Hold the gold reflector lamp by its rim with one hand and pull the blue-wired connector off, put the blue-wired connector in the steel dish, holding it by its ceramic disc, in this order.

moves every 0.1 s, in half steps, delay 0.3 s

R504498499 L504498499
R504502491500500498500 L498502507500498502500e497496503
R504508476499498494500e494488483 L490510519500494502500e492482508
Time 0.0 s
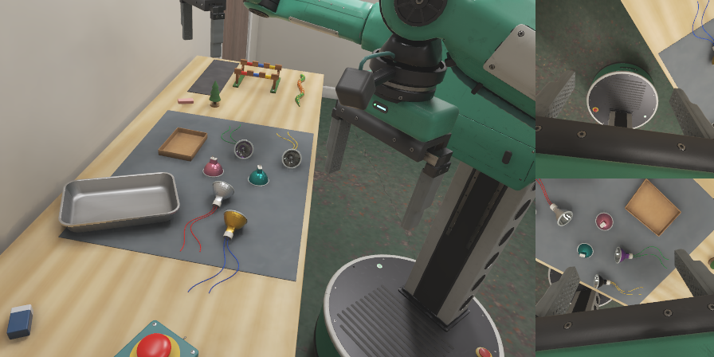C535 R467564459500600500441500581110e499549536 L531567345500600499441501581110e612542307

R507518455497494488500e488480470 L481520538499488504500e484468517
R508526434496494483500e482480455 L468528553498482507500e475470523
R510534417495492479500e474494436 L459538568498478509500e458490531
R512540406494490475460e470508423 L453546576500474508464e446508538
R512546400493490473460 L450550581500474508500
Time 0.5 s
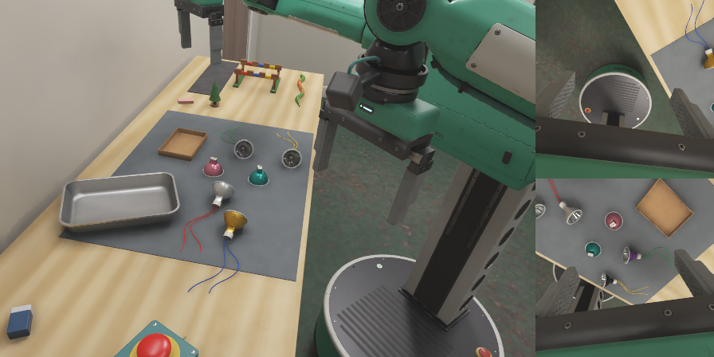C535 R467567452507600499439505579110e498547533 L528570351498600499436500577110e610538308

R513548398493490473460 L448550581499474511500
R514546400491490473460 L451552583499472511500
R517548403494490475471 L452554580499472511500
R517550405494492475500 L452556578499472511500
R519554404493492473500 L453560576499474511500
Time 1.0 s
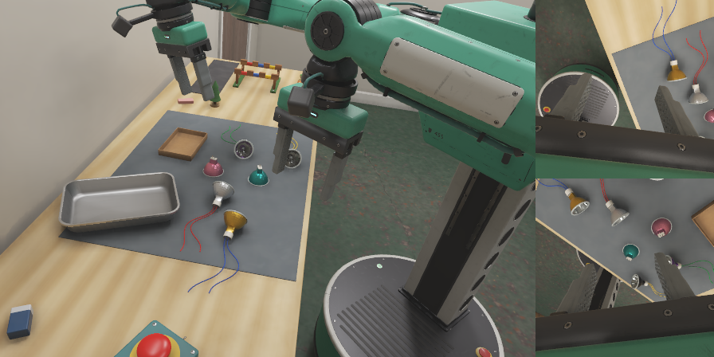C535 R470579427531595495436525572057e491549513 L514583371491600496420495560074e597538318

R518556409491490473500 L454564571498474509500
R521560412491490473500 L454568569499472511500
R524562422494492475500e512538408 L459572560499474511500
R526562438495492479500 L466570546498478509500
R525552459494494483500 L476560529500482506500
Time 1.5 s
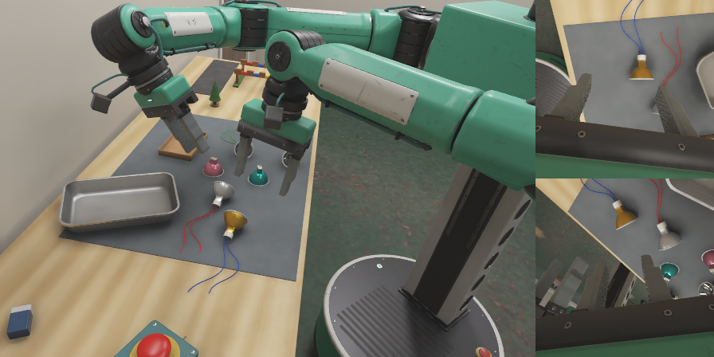C535 R473594402555583494438545564038e489559488 L501600392485598491408489537074e582545334

R521542478495496489500 L489546513500486506500
R515524492499498494500 L497526505499492504500
R510508498500498498500 L502510500
L502500500
hold
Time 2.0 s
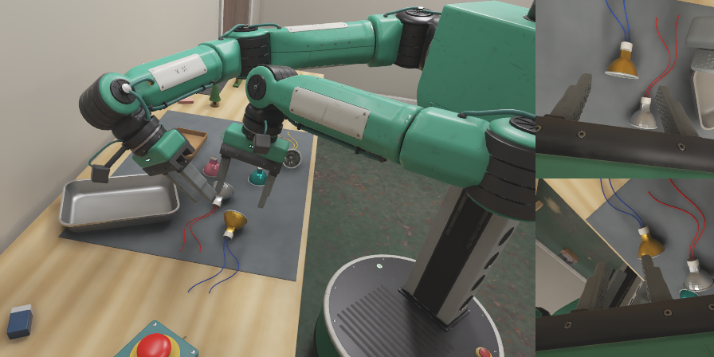C535 R478608389568573494444558559038e491568472 L493616401481597487404484521074e574553346

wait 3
R504494501 L506496499
hold
R504496499 L504496499
R504498499
hold
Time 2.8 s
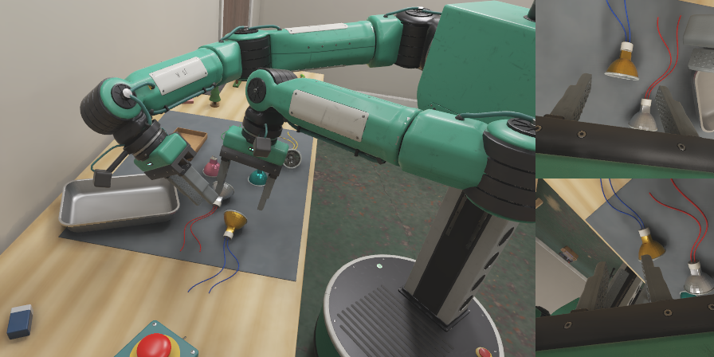C535 R479609389569572494444558558038e492569471 L493617401480597487404483521074e574554346

L502502500
L500522500
L498542500500502502483
L496550499
L495548497499502502500
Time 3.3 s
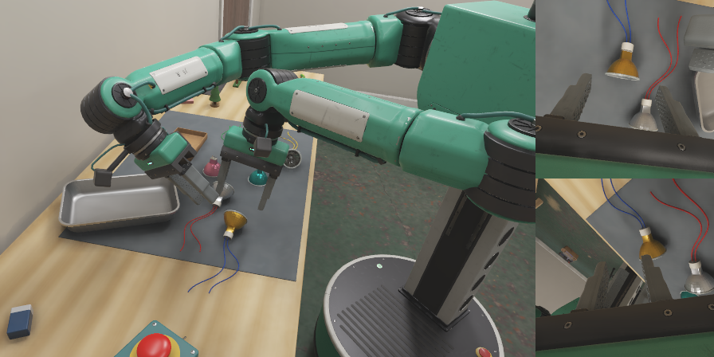C535 R479608389569572494444558558038e492569471 L493617401480597487404483521074e574554346

L498538499
L500524498
L500512498500500500500
hold
hold
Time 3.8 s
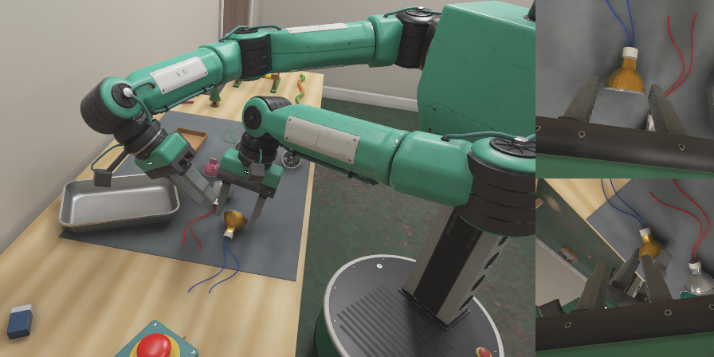C535 R479608389569572494444558558038e492569471 L492629400479597486404482522057e573560347

L504496499500500500460
L504496499500500500460
L502498500500500500460
L502498501500500500490
L502498501500500500490
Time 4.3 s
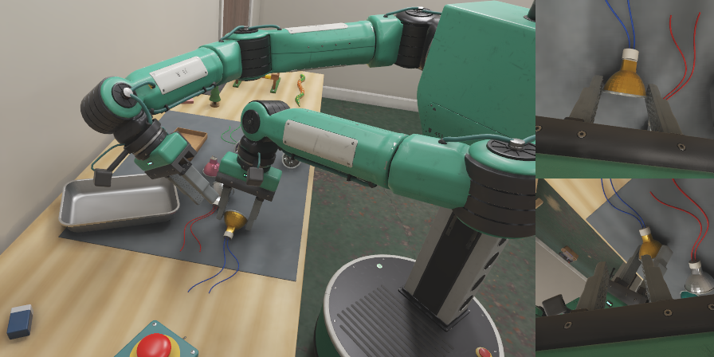C535 R479608389569572494444558558038e492569471 L491630400479597486404483522049e573561347

L504498499500500502490
hold
L504498499500500500500
hold
hold
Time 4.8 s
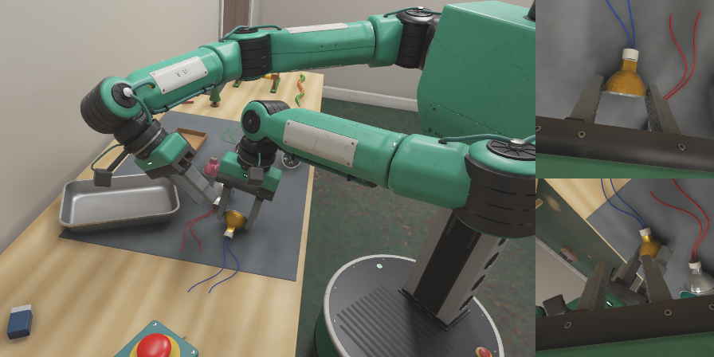C535 R479608389569572494444559558038e492569471 L491630400479597487404482522049e573561347

hold
L502488500500502502500
L502476500501506504500
L501460498500514508500
R506500499 L499448496499524513500
R512512497500502500500 L498444492498530517500
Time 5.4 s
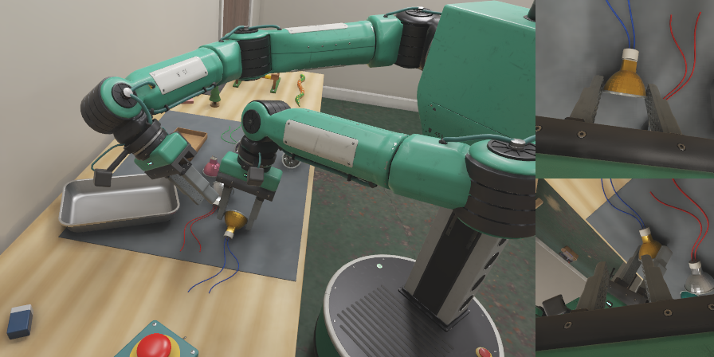C535 R479608389569572494444558558038e492569471 L492630400479597487404482523049e573561347

R519524495 L495446489500530516500
R523530494500502498500 L494462485499522513500
R525530494500504498488 L494478485500514508500
R522522497500502500500 L498492492499508504500
R518514498 L501496496
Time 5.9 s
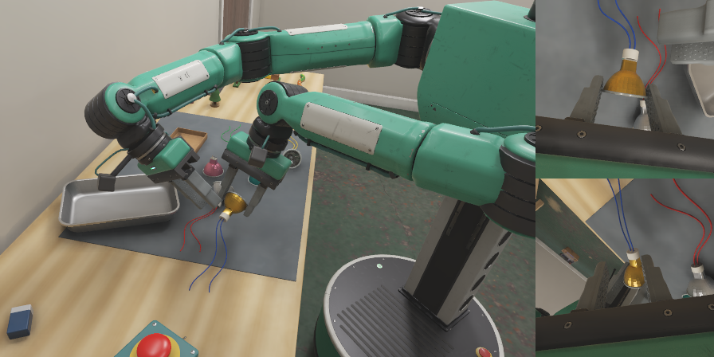C535 R481611389569572493444559559038e492571472 L491618399466594492414472542049e577555339

hold
R506500500
hold
hold
R502498500500500500474
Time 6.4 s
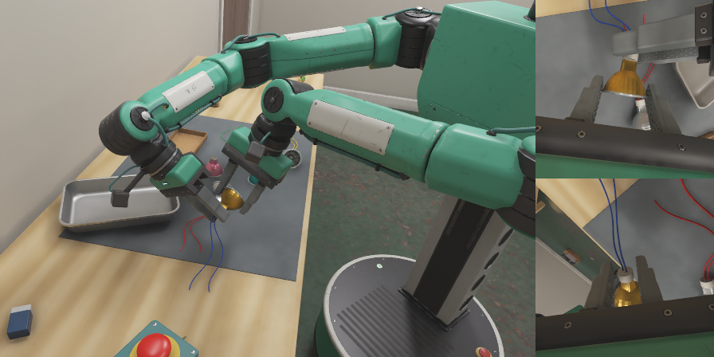C535 R485617388569572493445559559026e492574473 L489615397462592494418469548049e579553337

hold
hold
hold
hold
R501498498
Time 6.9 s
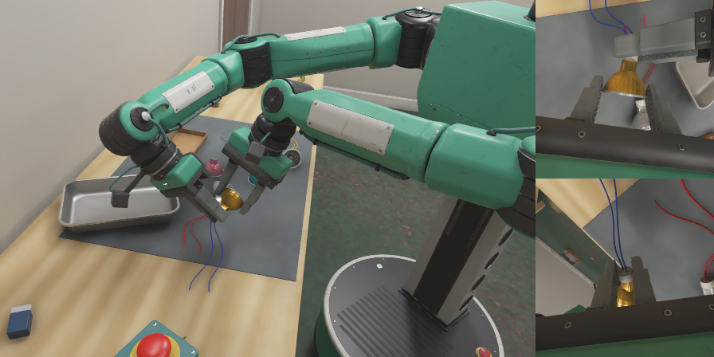C535 R485617388569572493445559559016e492575473 L489615397462592494418469548049e579553337

R499500494
R496500491
R495502489 L505496503
R493502487
R492502485
R492502484
R492504484
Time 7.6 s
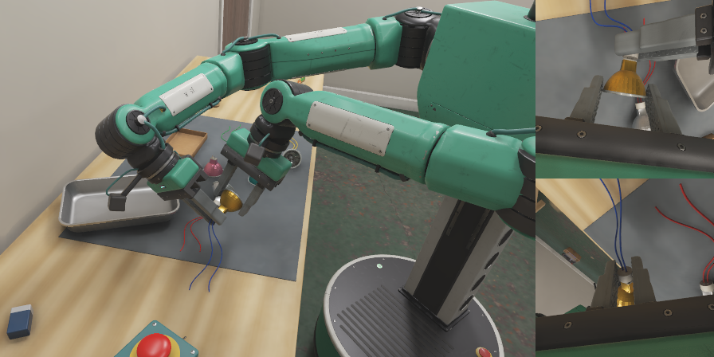C535 R484618386570571493445559559016e492575471 L489615396461592493418469548049e579554337

hold
R501500498
hold
hold
R496484499503504503500 L506504507505496495500
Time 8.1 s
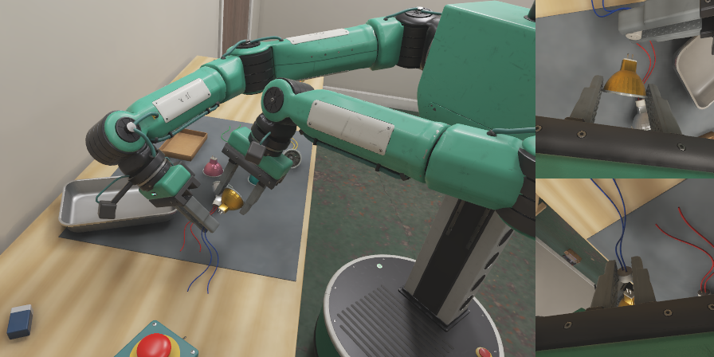C535 R482619383569572493445559559016e494574465 L489615397462592494418469548049e579553337

R488468501504506507500 L510512514508488490500
R476448504505510513500 L510524516511482487500
R467434508508514516500 L510532514513480484500
R452422514512516522500 L509538510514480482500
R443420520514518523500 L508540506514480482500
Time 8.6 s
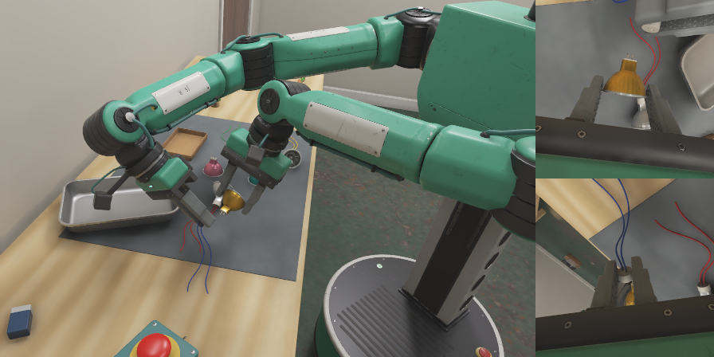C535 R480615383566574492445556562016e493572466 L490617399467594495414471542049e578555338

R433426527512520524500 L507536502512480483500
R424436534512520524500 L504532501511484485500
R416456544514518523500 L502524500506490492500
R412474551515518525500 L504516499
R411492555513518526500 L504506499
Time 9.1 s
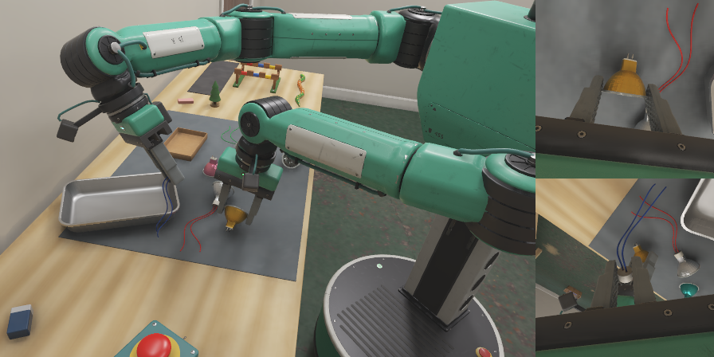C535 R464596388549587491447538576016e492558468 L492627401483598502404482523049e576562342

R414510559513518526500 L502500501500500500513
R423538554515520525500 L502498501
R438562542513520526500
R474584527512518524500e492524527
R508594516512518524500 L504496499
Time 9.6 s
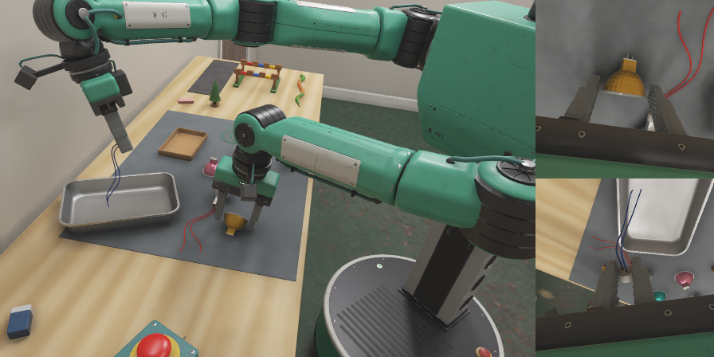C535 R440593402528596495456517588016e492550469 L492631401485599504403484519062e575565344

R537586515509514518500 L506486499
R552572518504508509500 L510470498
R549562516 L516452498
R540556513500500500500 L526438496
R527550508 L540432494
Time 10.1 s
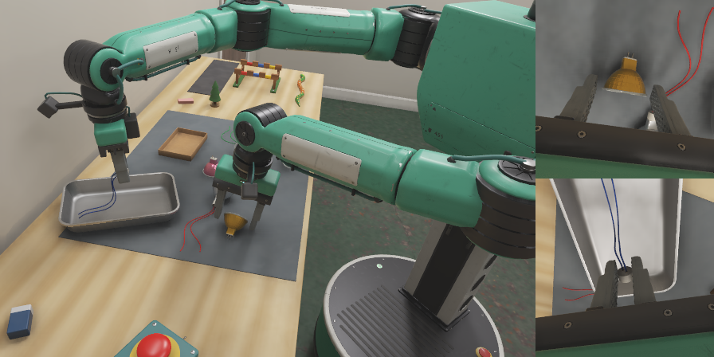C535 R438615408509600503468500595016e489555480 L492629401485599504403484519062e576565343

R515542502 L550430496
R506530500 L555438497
R504520501 L554448495
R504510501 L545464497
L532476498
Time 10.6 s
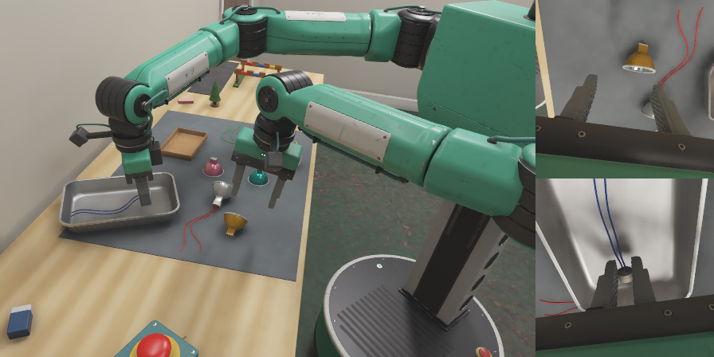C535 R445629411508600503469500595016e489562488 L501613400484599504403484519062e579556336

L518488499
hold
L502498500
hold
R502496500500500500520
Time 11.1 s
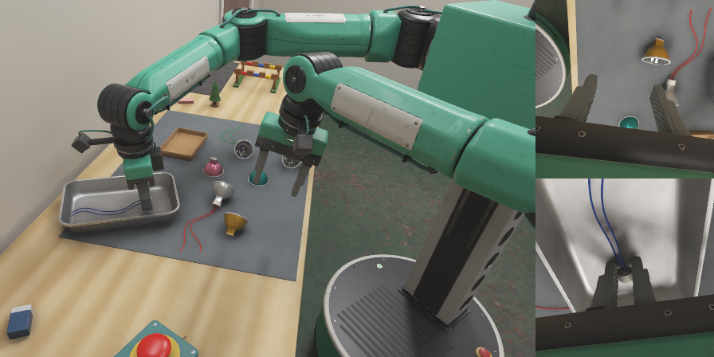C535 R446632411508600503469500595016e489563488 L509606399485599504403484519062e584551330

hold
hold
hold
R504494501
R504480501
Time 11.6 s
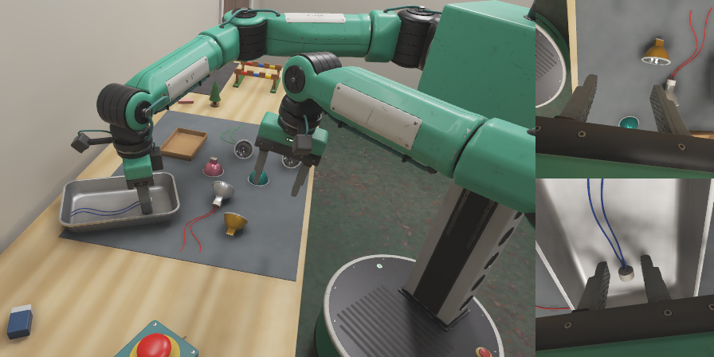C535 R446632411508600503469500595036e489563488 L509606399485599504403484519062e584551330

R502462500
R502436500
R502416500
R502404500
R502408500
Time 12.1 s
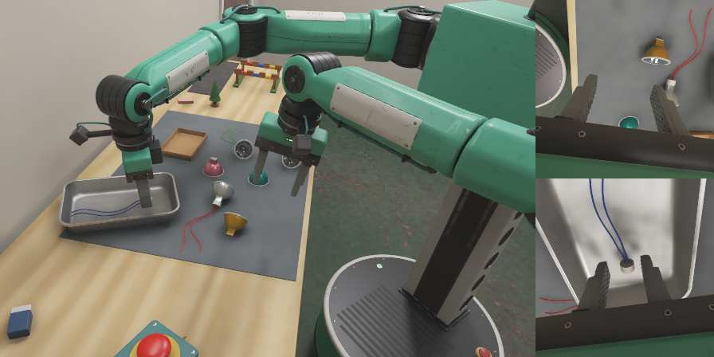C535 R446626411508600503469500595036e489562488 L509606399485599504403484519062e584551330

R502424500
R504448499
R504474499
hold
R502498501
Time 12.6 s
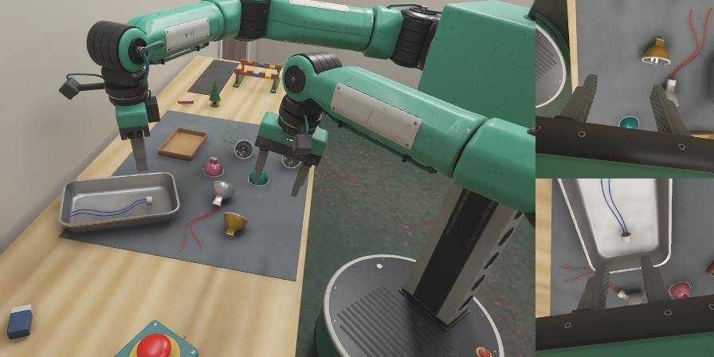C535 R446605411508600503469500595036e489552489 L509606399485599504403484519062e584551330

hold
hold
hold
hold
hold
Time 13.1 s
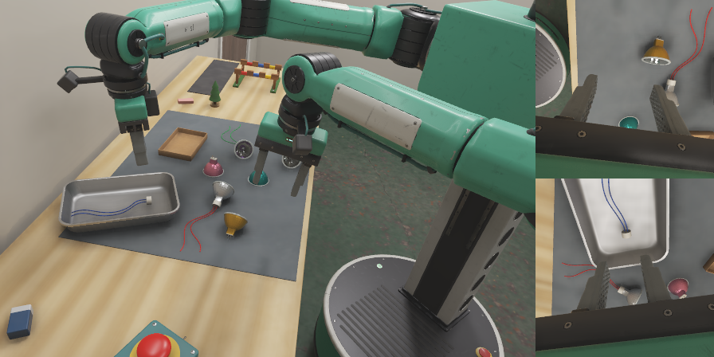C535 R446603411508600503469500595036e489551489 L509606399485599504403484519062e584551330

hold
hold
hold
hold
hold
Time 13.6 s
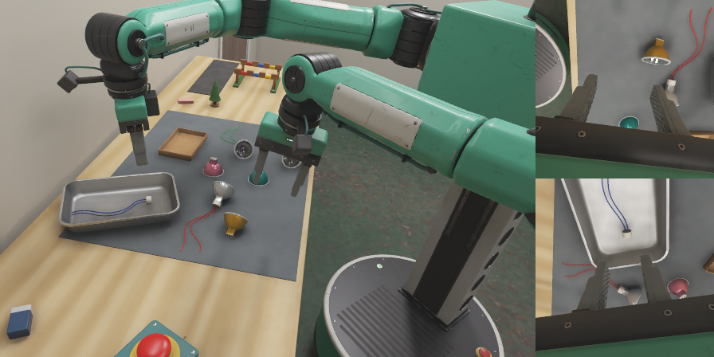C535 R446603411508600503469500595036e489551489 L509606399485599504403484519062e584551330

hold
hold
hold
hold
hold
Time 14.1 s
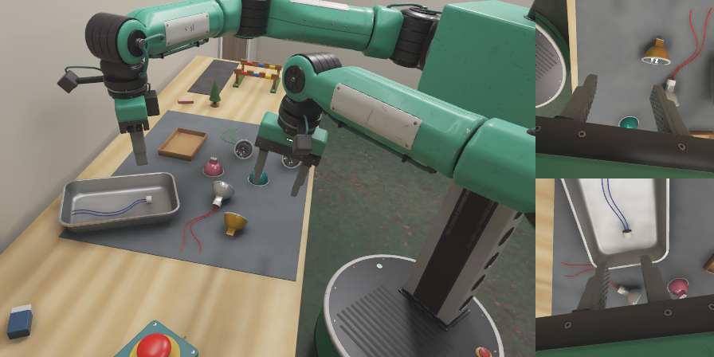C535 R446603411508600503469500595036e489551489 L509606399485599504403484519062e584551330

hold
hold
hold
hold
hold
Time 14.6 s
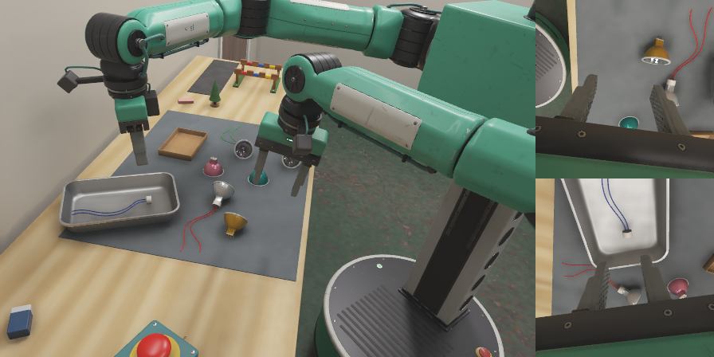C535 R446603411508600503469500595036e489551489 L509606399485599504403484519062e584551330

done
